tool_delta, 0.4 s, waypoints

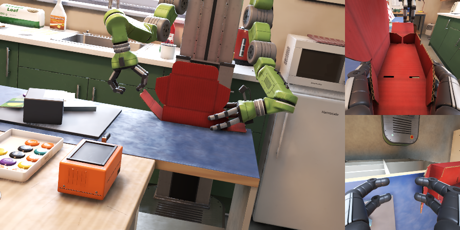R -95 391 1490, 32 95 -4, 94 -33 -10, 48, tips 18 -32 130, 18 32 130, -18 32 131, -18 -32 131. L 209 426 1430, -92 38 9, 11 1 99, 115, tips 19 63 149, 18 -67 149, -18 -67 149, -18 64 150. Base. Camera 452, 4 29 96, 99 -14 0

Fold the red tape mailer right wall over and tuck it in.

R500487522501500500501t500500500i500500500m500500499r500500500 L500500501499500499485t500493502i500513503m500529505r500473503 B500500500
